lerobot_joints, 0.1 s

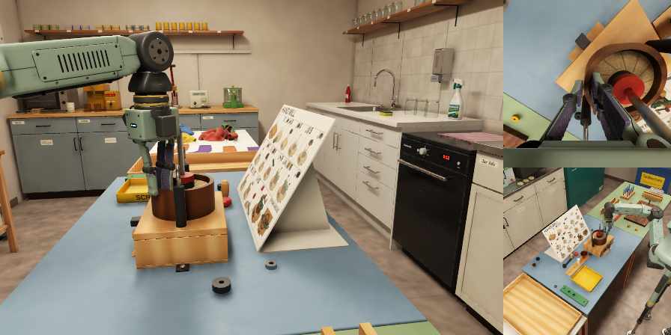R joints 57 114 -74 103 -63 98 -92, 676 6 142, 0 0 -100, 58 81 0, 14. Torso joints 596. Base. Camera 882 -630 337, -4 97 -25, 100 3 -1
{"j1.pos": 56.7, "j2.pos": 113.8, "j3.pos": -74.4, "j4.pos": 103.1, "j5.pos": -62.8, "j6.pos": 98.5, "j7.pos": -92.5, "grip.pos": 12, "t1.pos": 596.0, "forward.pos": 0.0, "left.pos": 0.0, "turn_left.pos": 0.0}

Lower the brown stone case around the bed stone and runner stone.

{"j1.pos": 56.7, "j2.pos": 113.8, "j3.pos": -74.4, "j4.pos": 103.1, "j5.pos": -62.8, "j6.pos": 98.5, "j7.pos": -92.5, "grip.pos": 18, "t1.pos": 596.0, "forward.pos": -0.1, "left.pos": 0.2, "turn_left.pos": 0.0}
